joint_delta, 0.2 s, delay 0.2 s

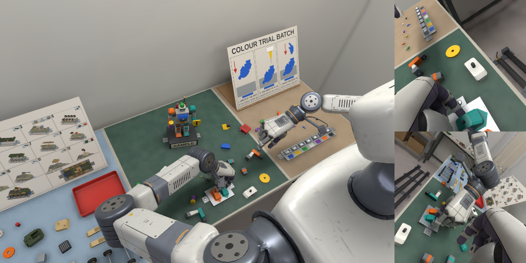R joints 34 71 -61 114 116 -44 -72, 385 -198 153, 2 26 -97, 8 96 26, 23, tips 15 20 124, 15 73 126, 7 43 74, -10 40 66, -21 39 60. L joints 52 26 -91 95 75 -51 -24, 368 -16 27, -16 11 -98, 3 99 10, 7, tips 18 -32 124, 16 -64 125, 7 -45 63, -10 -43 56, -22 -42 51. Torso joints 805. Base. Camera 40 340 960, 51 -34 -79, -50 -87 5

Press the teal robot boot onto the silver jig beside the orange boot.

R501501500502500500502499t500499500i500500499m500500499r500500500l500500500 L498507500512492500512493t501464483i506533483m500500500r500500500l500500500 T499 B500500500
